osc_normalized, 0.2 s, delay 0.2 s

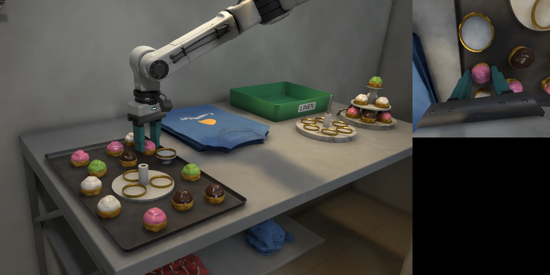R 876 91 29, 0 0 -100, 0 100 0, 45. Base. Camera 196 719 410, 57 -74 -36, -78 -62 5

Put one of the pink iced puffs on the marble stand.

[-0.001, 0.000, 0.004, 0.000, 0.000, 0.000, 0.16, 0.000, 0.000, 0.000]
